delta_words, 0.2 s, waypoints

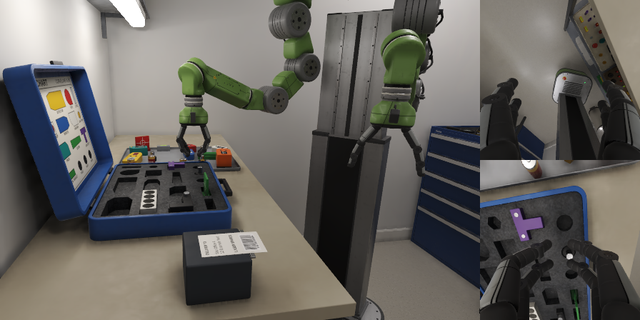R -145 258 1059, 0 100 -1, 100 0 8, 23, tips 18 -20 146, 18 20 146, -18 19 146, -18 -19 146. L 349 199 744, 0 100 0, -91 0 41, 126, tips 18 74 147, 18 -74 147, -18 -74 147, -18 74 147. Base. Camera 1225, 1 26 97, 100 -3 0

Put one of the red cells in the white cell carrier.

R left 30 down 1 away 59 tipaway 1 cw 10 open 1t500500500i500500500m500502500r500499500 L right 0 tipaway 0 B500500500
